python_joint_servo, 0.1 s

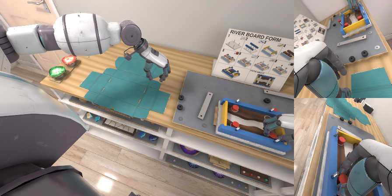R joints 52 58 -51 97 98 -67 -59, 605 -292 76, 0 0 -100, 12 99 0, 21, tips 21 37 153, 30 79 154, 6 77 154. L joints 62 71 -64 115 89 -50 -24, 561 280 146, 0 0 -100, -50 86 0, 33, tips 21 -32 153, 30 -85 155, 6 -84 154. Torso joints 554. Base. Camera 109 40 674, 49 32 -81, 55 -84 0
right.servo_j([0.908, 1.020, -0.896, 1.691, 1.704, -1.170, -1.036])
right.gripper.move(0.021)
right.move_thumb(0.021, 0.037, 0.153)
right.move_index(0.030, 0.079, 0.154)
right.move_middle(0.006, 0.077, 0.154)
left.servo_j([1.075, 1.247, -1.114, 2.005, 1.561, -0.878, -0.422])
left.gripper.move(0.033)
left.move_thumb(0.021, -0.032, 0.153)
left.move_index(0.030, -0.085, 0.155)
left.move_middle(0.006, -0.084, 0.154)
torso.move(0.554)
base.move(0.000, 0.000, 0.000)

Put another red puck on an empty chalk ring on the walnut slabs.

right.gripper.move(0.022)
right.move_thumb(0.021, 0.036, 0.153)
right.move_middle(0.006, 0.078, 0.154)
left.gripper.move(0.032)
left.move_thumb(0.021, -0.031, 0.153)
